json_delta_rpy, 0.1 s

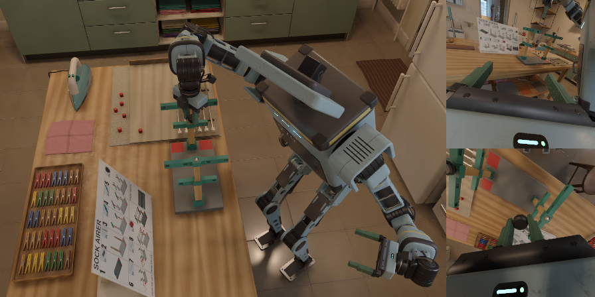R 448 -186 383, 0 0 -100, -27 96 0, 29. L 214 423 185, 56 -83 -1, -83 -56 0, 110. Base. Camera 930 693 1384, -38 -54 -76, -83 56 2

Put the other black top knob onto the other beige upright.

{"right": {"grip": 0.00}, "base": {"forward": 0.9, "left": 6.2, "turn_left": 1.1}}
